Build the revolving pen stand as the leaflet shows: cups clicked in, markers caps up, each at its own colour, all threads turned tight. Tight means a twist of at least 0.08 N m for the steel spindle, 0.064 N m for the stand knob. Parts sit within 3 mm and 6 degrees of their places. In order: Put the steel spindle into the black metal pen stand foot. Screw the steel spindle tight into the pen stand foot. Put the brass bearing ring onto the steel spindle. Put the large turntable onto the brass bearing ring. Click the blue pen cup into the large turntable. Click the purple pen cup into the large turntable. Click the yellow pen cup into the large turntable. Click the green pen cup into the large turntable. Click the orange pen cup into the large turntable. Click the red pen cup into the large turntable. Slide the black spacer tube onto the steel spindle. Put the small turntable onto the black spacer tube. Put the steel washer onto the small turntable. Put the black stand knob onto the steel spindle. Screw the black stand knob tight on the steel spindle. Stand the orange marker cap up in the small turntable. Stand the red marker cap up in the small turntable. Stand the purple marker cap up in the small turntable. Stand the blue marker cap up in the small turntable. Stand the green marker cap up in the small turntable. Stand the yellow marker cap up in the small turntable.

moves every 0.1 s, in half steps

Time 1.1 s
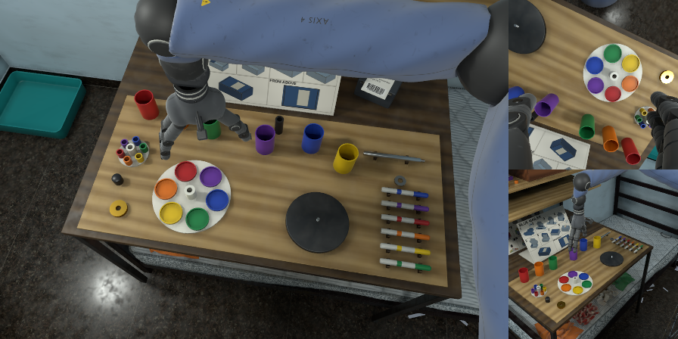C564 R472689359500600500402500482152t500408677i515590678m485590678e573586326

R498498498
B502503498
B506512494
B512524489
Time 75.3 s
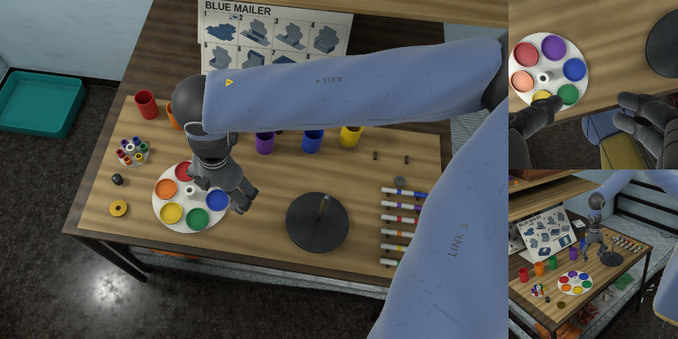C564 R477715338501600499587499451068t500448677i515540669m485538666e574587321

R378532507t500512489m500499497e394526556
R376534507t500510489i500501500m500500499
R376534507t500506499i500497498m500496498
R378532507502502502500t500497502i500500499m500500499
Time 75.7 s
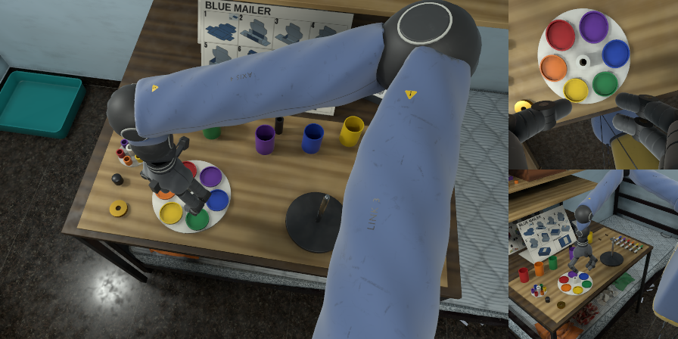C564 R449723340501600499587499451054t500461666i515537664m485537664e547594333

R380532507t500500497e388534532
R380534509t500503496i500499500m500499500e386532527
R382534507t500509496i500494499m500494499
R394530506t500500498i500501500m500501500
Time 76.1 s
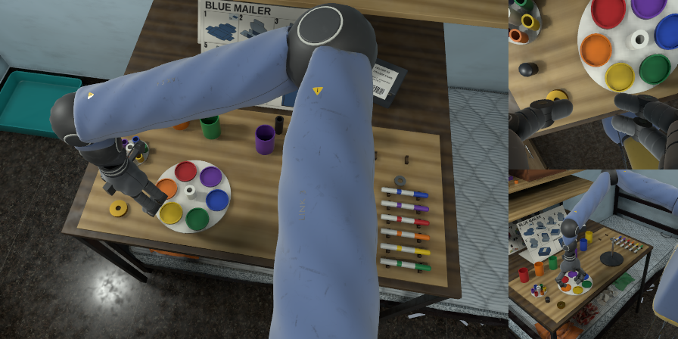C564 R423731342500600499587499450048t500464664i515534663m485534663e521601339

R408524507t500498497i500502500m500502500
R426518505t500497498
R442514502
R468508500
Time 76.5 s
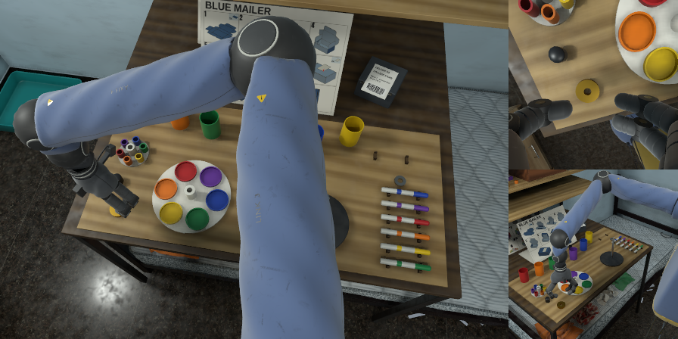C564 R406736343500600499587499450051t500462662i515536663m485536663e504606341

hold
hold
hold
R496524502
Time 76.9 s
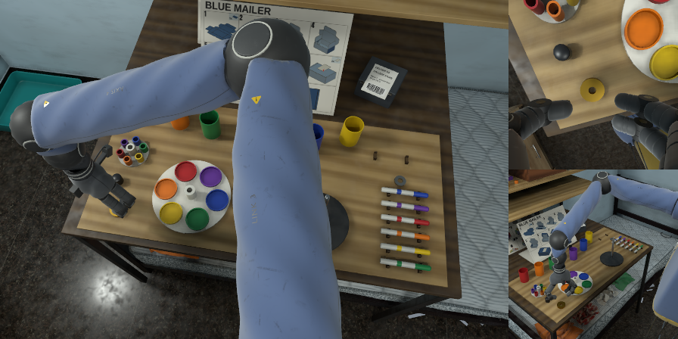C564 R405736343500600500587500450052t500462662i515536663m485536663e504607341

R494550504
R496560504e484536501
R498554502e488530501
R500542500502500500500e494534500
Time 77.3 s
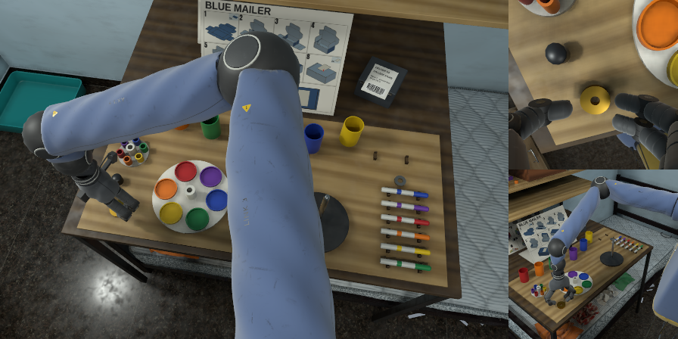C564 R404748345500600500587500450052t500462662i515536663m485536663e501614341

R502532498e494530500
R498514498
hold
hold
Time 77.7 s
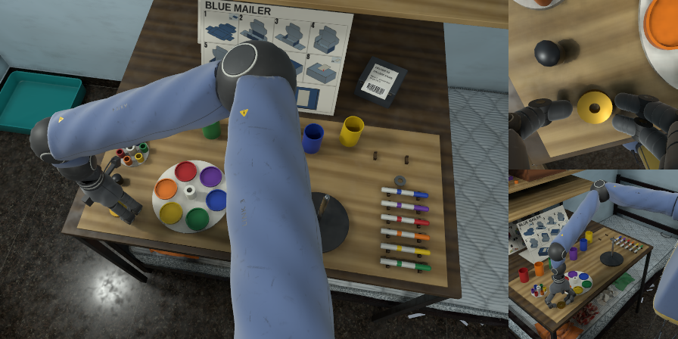C564 R404753344500600500587500450052t500462662i515536663m485536663e500617341

hold
R500498500
R500502498
R500506496
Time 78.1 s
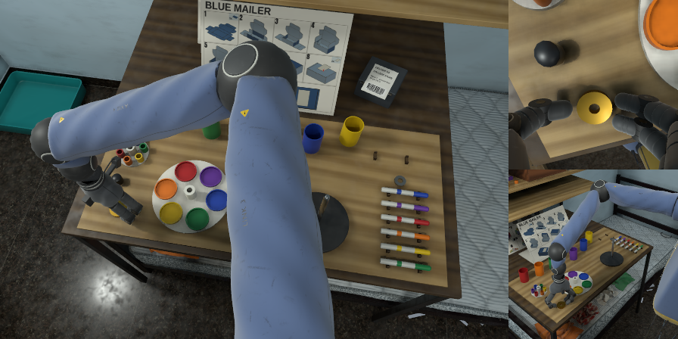C564 R404753345500600500587500450052t500462662i515536663m485536663e500617341

R498506496
R498504498
R498504498
R500506498
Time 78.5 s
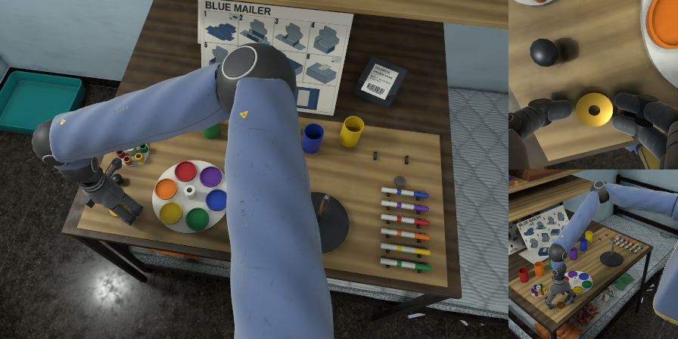C564 R404755344500600500587500450052t500462662i515536663m485536663e500618341

R498498498t500500499
hold
hold
R500498498t500500501
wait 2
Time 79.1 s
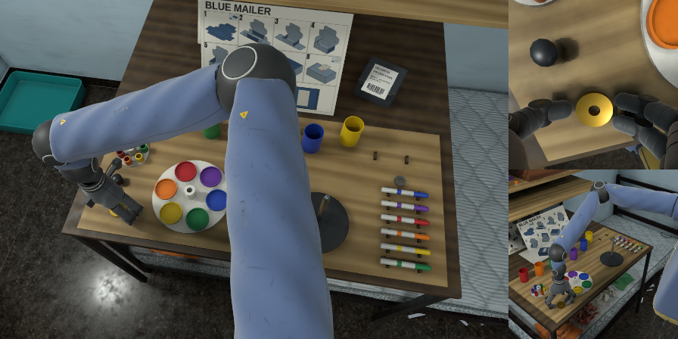C564 R404755344500600500587500450052t500462662i515536663m485536663e500618341

R498500498t500501498i500498497m500498497
R498502498t500505497i500495498m500495498
R500502498i500495498m500495498
R500502498i500496499m500496499
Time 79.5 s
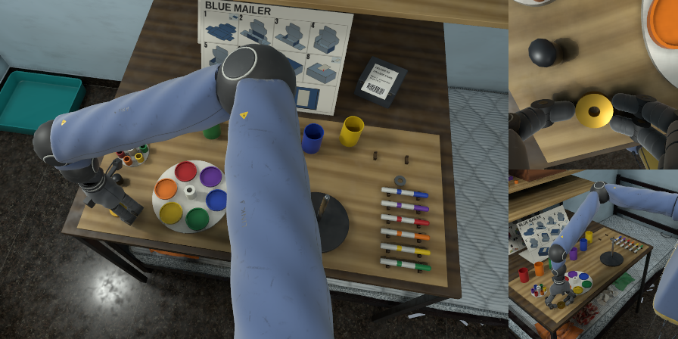C564 R404755345500600500587500450043t500467659i515532660m485532660e500619341

R498502498i500494499m500494499
R498502498t500497501m500499500
Ri500495500
R498502498500502500500t500504499i500500499m500499500
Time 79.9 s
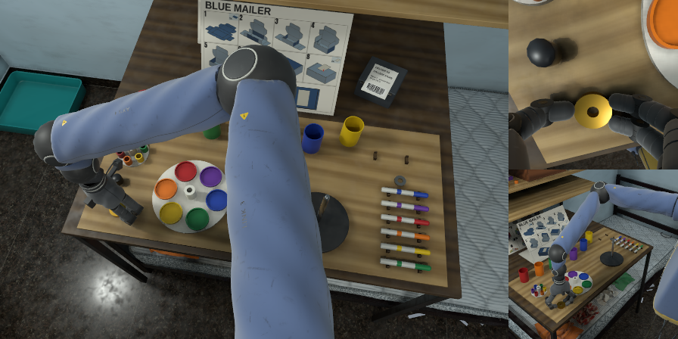C564 R405756344500600500587500450042t500465659i515528660m485531660e500619341

Rt500508498i500499499m500497499
Rt500511496i500497498m500494498
Rt500509497i500495498
R500496498
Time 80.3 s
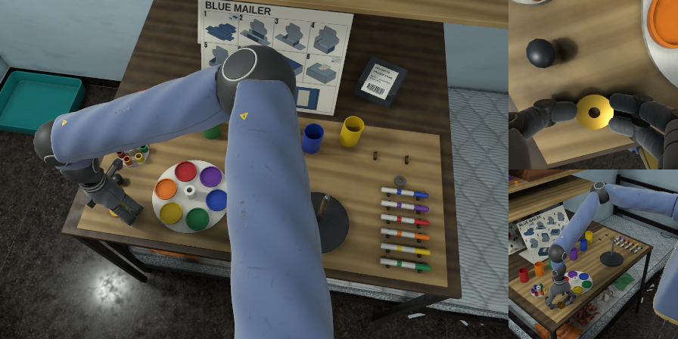C564 R404756344500600500586500450038t500469658i515529659m485531659e500619341

R506470498
R518444495
R550434492
R581438488
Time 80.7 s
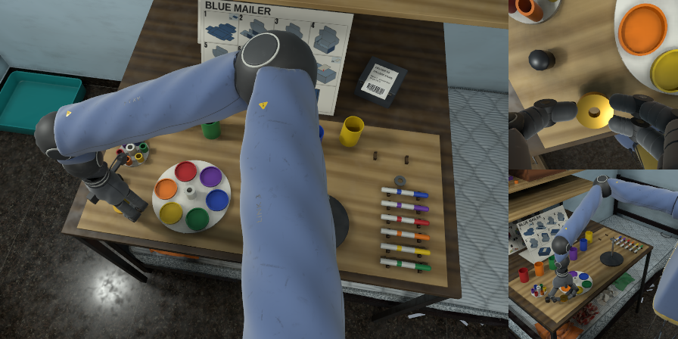C564 R413745343500600501586500450038t500469658i515529659m485531660e507613341

R605446488500502498500
R615452487e609460488
R617454487498502500500e617458481
R617452485498504498500
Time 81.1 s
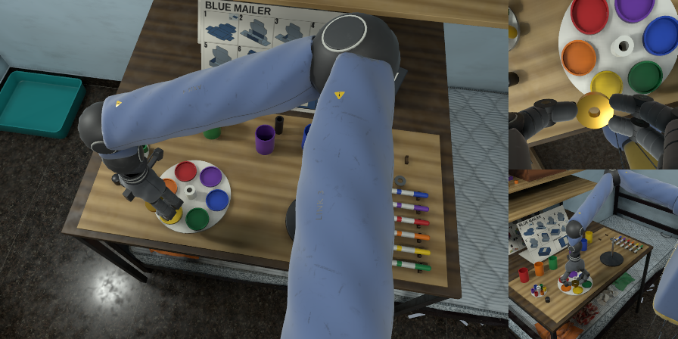C564 R438734341499600501586501448038t500469658i515529659m485531660e532603339

R617452485
R619454485498502498500
R617452487e619468455
R619452487498502498500e616464447
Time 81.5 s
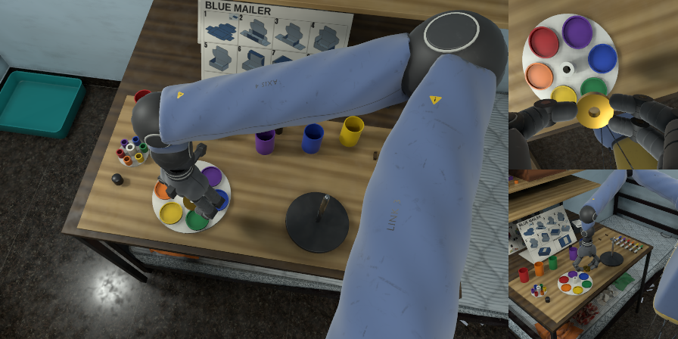C564 R464724338500600501585501447038t500469658i515529659m485531660e559595330

R619452485498504498500e618464439
R617452485e615470433
R615454485498502498500e613474427
R617454487e612478419
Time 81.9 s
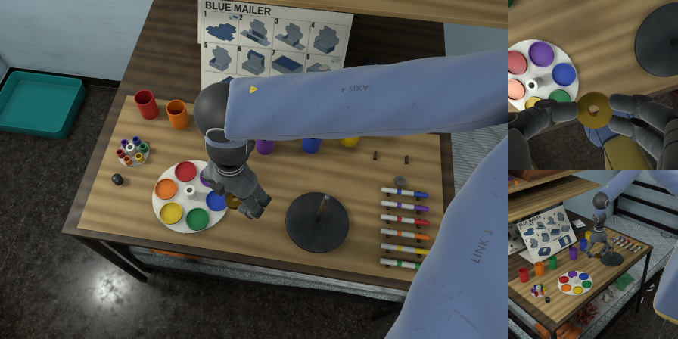C564 R491715335499600500584501445037t500470659i515528659m485530660e585588315

R617452487500502498500t500507497i500495499m500493498e606482414
R617452485500504498500e601486408
R615452485e599490402
R615454487498502498500e587496403
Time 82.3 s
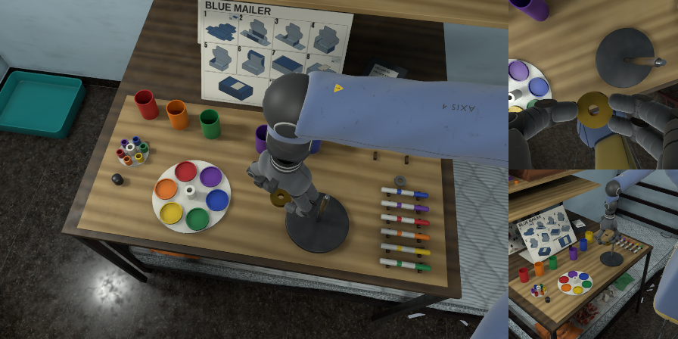C564 R517704333499600501583501444037t500470659i515528660m485530660e608584294

R603458488498502498500e576500410
R589464489e560504421
R568476491500502498500e542506441
R550486492
